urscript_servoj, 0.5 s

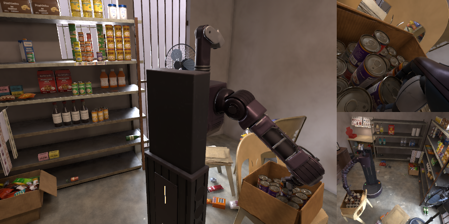R joints 11 52 -41 75 83 -28 -43, 424 -306 631, 0 0 -100, 83 56 0, 30, tips 14 10 104, 11 68 105, 6 37 57, -8 34 51, -17 33 46. Torso joints 641. Base. Camera -618 -487 1348, 67 68 -30, 71 -70 -1
servoj([0.1975, 0.9030, -0.7096, 1.3068, 1.4563, -0.4859, -0.7568])
rq_move(161)
set_thumb([0.014, 0.010, 0.104])
set_index([0.011, 0.068, 0.105])
set_middle([0.006, 0.037, 0.057])
set_ring([-0.008, 0.034, 0.051])
set_little([-0.017, 0.033, 0.046])
set_torso([0.641])
set_base([0.000, 0.000, 0.0000])

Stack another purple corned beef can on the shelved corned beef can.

servoj([0.1832, 1.1080, -0.6709, 1.6293, 1.3060, -0.5631, -0.4096])
rq_move(208)
set_thumb([0.014, 0.041, 0.096])
set_index([0.016, 0.038, 0.097])
set_middle([0.006, 0.037, 0.054])
set_ring([-0.008, 0.034, 0.048])
set_little([-0.018, 0.034, 0.044])
set_base([0.000, 0.000, -0.0005])
